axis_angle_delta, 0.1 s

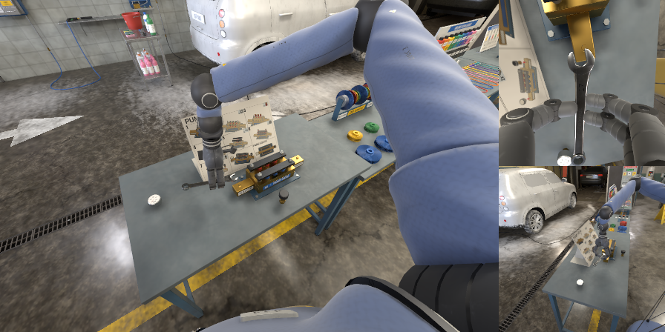R 629 -18 106, -7 8 -99, -100 -2 7, 10, tips 0 -19 159, 15 14 161, -15 14 161. Base. Head -15 46. Camera 135 -26 695, 67 -18 -72, -26 -97 0

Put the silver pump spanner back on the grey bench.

position: -3.1 4.2 -2.3; rotation: -0.32 -0.05 0.95 5.6; gripper: 0.0; thumb: 0.0 0.9 -0.5; index: 0.0 -0.9 -0.5; middle: 0.0 -1.0 -0.6
base: 0.0 0.0 0.0
